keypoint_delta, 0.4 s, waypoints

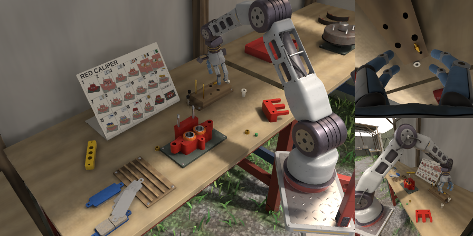R 157 833 1410, 14 98 13, -33 -8 94, 76, tips 18 -49 146, 18 43 145, -18 43 144, -18 -42 144. Base. Camera 1752, -3 61 79, 100 5 0

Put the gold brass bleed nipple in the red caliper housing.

R495528515526489552499503473t500513490i500483486m500483486r500517487
